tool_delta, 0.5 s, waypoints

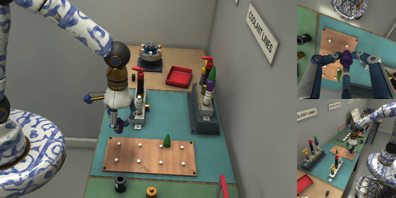R -67 653 720, 1 100 -1, 24 1 97, 26, tips 0 -22 145, 18 11 145, -18 10 145. Base. Camera 760, 3 61 80, 100 -4 0

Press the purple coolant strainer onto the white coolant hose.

R478618434500500500485t500514494i483490491m517490491 B500500500
